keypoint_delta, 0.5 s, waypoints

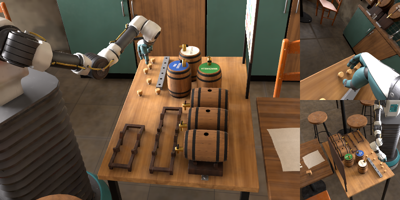R -107 829 1437, 0 100 0, -36 0 93, 42, tips 15 16 125, 23 73 125, 6 73 126, -10 40 66, -22 39 60. Base. Camera 918, -6 60 79, 100 10 0

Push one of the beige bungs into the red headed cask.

R499515501499500506504500495t500505500i500499500m500499500r500500501l500500499 B500500500
